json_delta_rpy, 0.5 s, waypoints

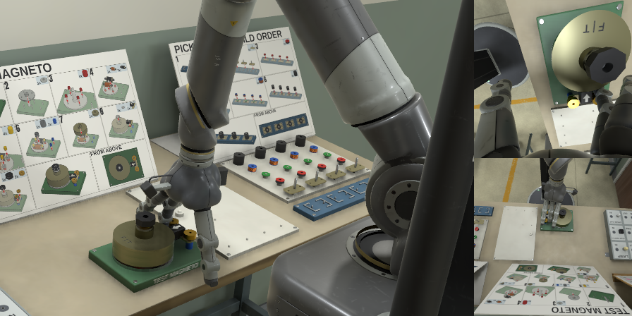R 480 2 44, 3 -1 -100, 97 -22 3, 152, tips 0 -93 176, 30 125 157, 0 91 178, -30 124 157. Camera -412 871 778, 62 -68 -40, -70 -71 11

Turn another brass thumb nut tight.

{"arm": {"position": {"x": 8.8, "y": -20.8, "z": -0.7}, "rotation": {"roll": 0.2, "pitch": -0.3, "yaw": 0.1}, "thumb": {"thumb_x": 0.0, "thumb_y": 0.5, "thumb_z": 0.3}, "index": {"index_x": 0.0, "index_y": 0.5, "index_z": 0.2}, "middle": {"middle_x": 0.0, "middle_y": 0.3, "middle_z": -0.2}, "ring": {"ring_x": 0.0, "ring_y": -0.6, "ring_z": 0.7}}}
